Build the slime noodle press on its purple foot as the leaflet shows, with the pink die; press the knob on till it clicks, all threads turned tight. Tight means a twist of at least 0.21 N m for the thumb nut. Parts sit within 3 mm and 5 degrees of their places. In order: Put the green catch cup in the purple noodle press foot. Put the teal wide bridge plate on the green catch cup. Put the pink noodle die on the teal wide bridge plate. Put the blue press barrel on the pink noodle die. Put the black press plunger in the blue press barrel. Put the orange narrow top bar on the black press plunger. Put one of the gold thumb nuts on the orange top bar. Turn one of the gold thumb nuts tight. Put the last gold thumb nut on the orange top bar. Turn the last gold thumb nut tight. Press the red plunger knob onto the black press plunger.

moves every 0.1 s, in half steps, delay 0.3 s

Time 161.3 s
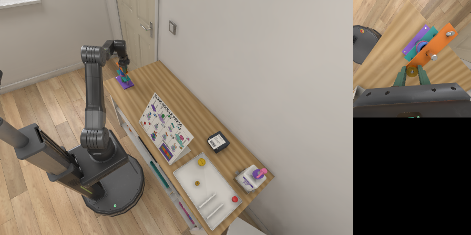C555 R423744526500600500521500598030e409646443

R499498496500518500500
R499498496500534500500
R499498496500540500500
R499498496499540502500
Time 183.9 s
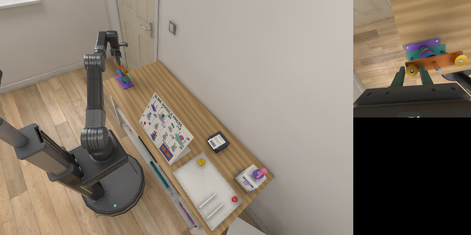C555 R405743550500600500566500425038e399670458

hold
hold
R501498498500500500500
hold
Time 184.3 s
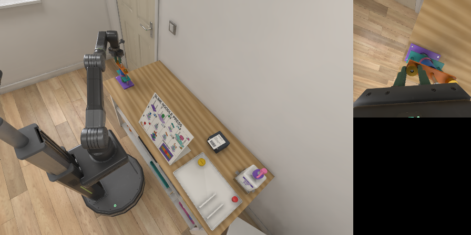C555 R405743550500600500590500456029e399670458

hold
R499498497500548500500
R499498497500594500500
R501498498500610500500
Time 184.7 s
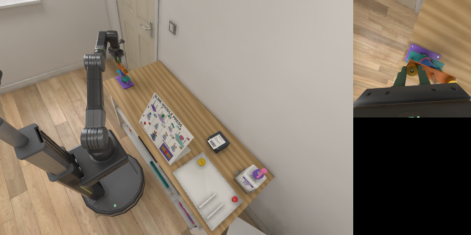C555 R405743550500600500590500456029e399671459

R501498496500610500500
R501498496500612500500
R501498496500612500500
R501498496500612500500
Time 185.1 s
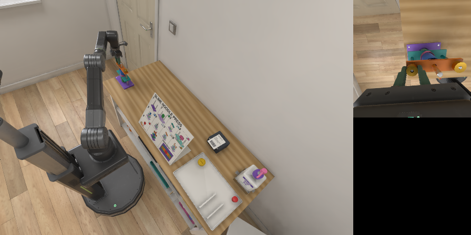C555 R405743550500600500553500415029e399671458

R502498494500612500500
R502498494500612500500
R500498494500612500500
R500498494498612499500
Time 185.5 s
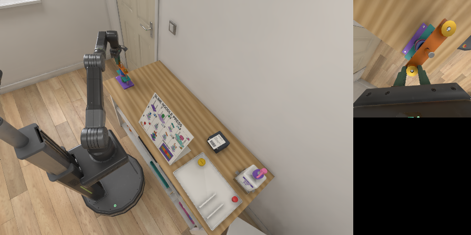C555 R405743551500600500461500408029e399670458

R500498494497612501500
R500498494499610502500
R500498494500610500500
R500498494499612502500
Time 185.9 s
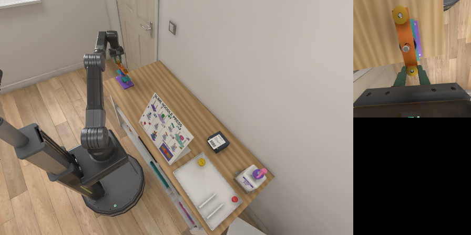C555 R405743551500600500405500468029e399671458

R498498493499612502500
R498498493499612502500
R498498493499612502500
R498498493499612502500
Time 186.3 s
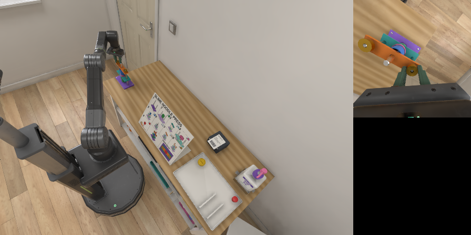C555 R405743551500600500408500540029e399670458

R498498493499612502500
R497498495499610502500
R497498495500610500500
R497498495500612500500
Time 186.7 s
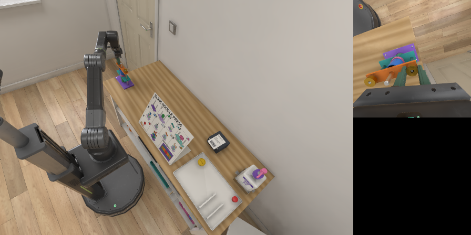C555 R405743551500600500480500598029e400670458

R497498495499612502500
R497498495499612502500
R497498497500604500510
R497498497500564500509
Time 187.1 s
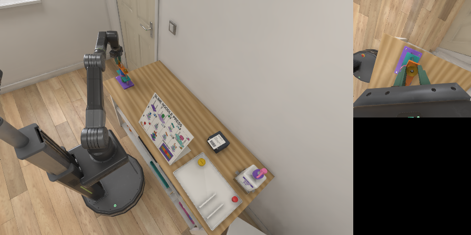C555 R405743550500600500551500586029e399670458

R499498497499522502500
hold
hold
R499498496
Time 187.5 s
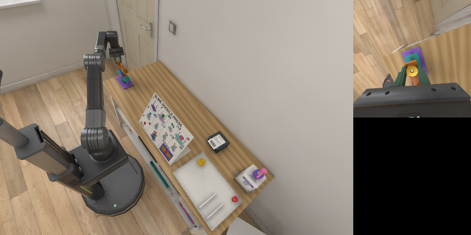C555 R405743550500600500595500532029e399671458

hold
hold
R499498497500454500500
R501498498500406500500
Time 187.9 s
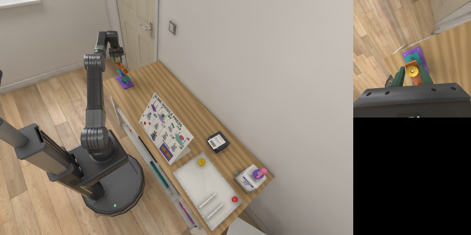C555 R405743550500600500595500532038e399671458

R501498498500390500500
R499498496502390501500
R499498496502388501500
R499496497500388500500
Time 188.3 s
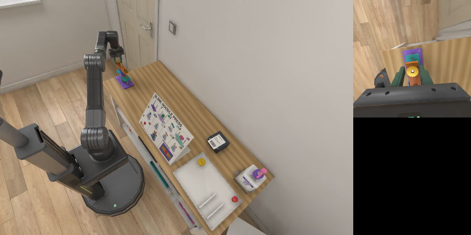C555 R405743550500600499578500563038e399671459

R501498498501388498500
R499498497500388500500
R499496496500388500500
R501498496500388500500
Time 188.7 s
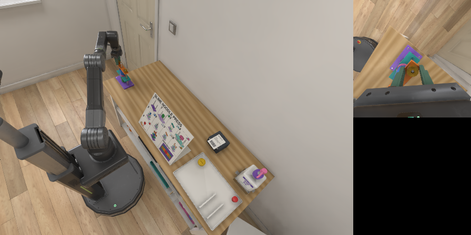C555 R405743550500600500495500600038e399671459

R501498498502390501500
R499498497500390500500
R499498496500388500500
R499498497500388500500
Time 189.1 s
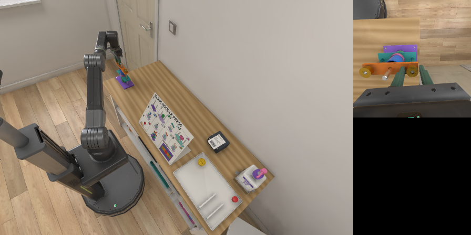C555 R405743550500600500428500570038e399671458

R501496498500388500500
R499498496500388500500
R499498496502388501500
R501498498502390501500
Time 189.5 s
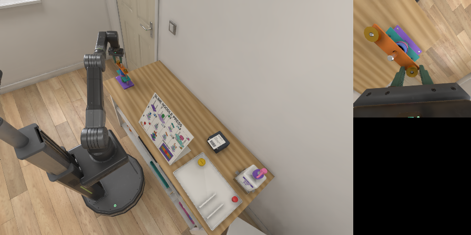C555 R405743550500600500402500483038e399671459

R501498498501390498500
R499498497501388498500
R499496496500388500500
R501496496500388500500
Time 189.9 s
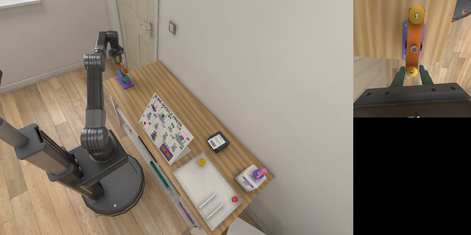C555 R405743550500600500439500421038e400671458

R501498498502388501500
R499498497502388501500
R499498496500390500500
R499498497500396500483
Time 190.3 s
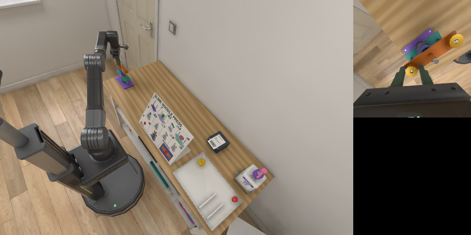C555 R405743550500600499519499402038e399671459

R499498497500436500500
R499498497502478501500
hold
R499498497500500500500
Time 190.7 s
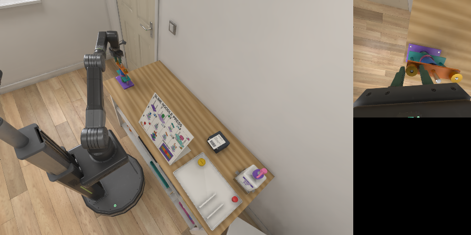C555 R405743550500600499585500447038e399671459

hold
hold
hold
R501498496500546500490
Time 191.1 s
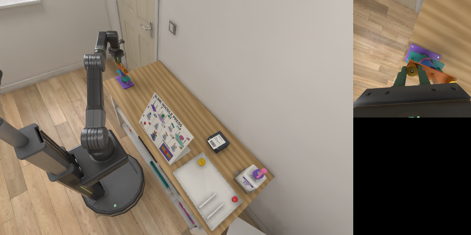C555 R405743550500600500590500456029e399671459

R501498496500594500500
R501498496500610500500
R499498496500612500500
R499498496500612500500
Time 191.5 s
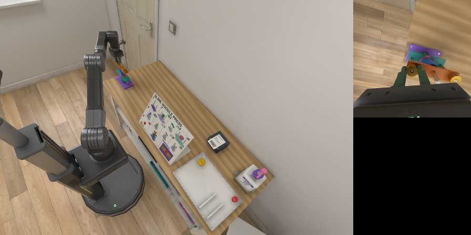C555 R405743550500600500577500436029e399671459

R499498496500612500500
R501498496500612500500
R501498496500612500500
R500498494500612500500
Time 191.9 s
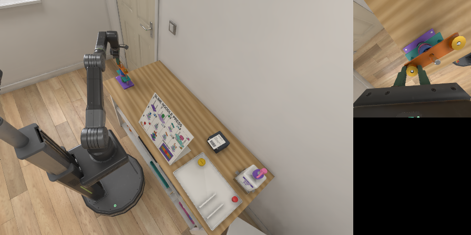C555 R405743551500600500503500400029e399671458

R500498494500612500500
R500498494500610500500
R500498494500610500500
R500498494499612502500
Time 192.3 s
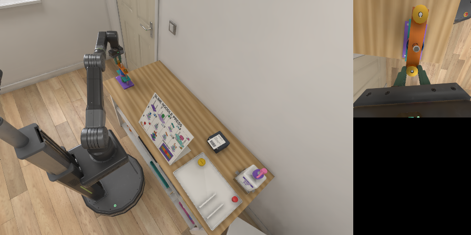C555 R405743551500600500420500440029e399670458

R500498494497612501500
R500498494497612501500
R498498493500612500500
R498498493500612500500
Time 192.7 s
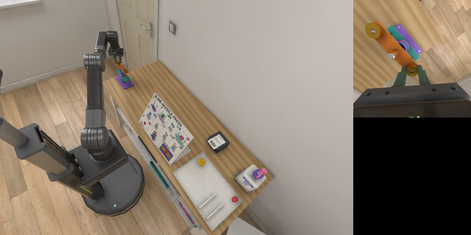C555 R405743551500600500400500509029e399670458

R498498493499612502500
R498498493499612502500
R498498493499610502500
R497498495500610500500
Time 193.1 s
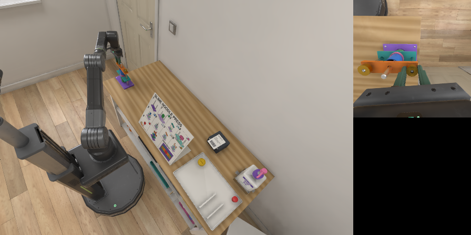C555 R405744551501600500441500581029e399671458

R497498495500612500500
R497498495499612502500
R497498495499612502500
R497498495500612500500
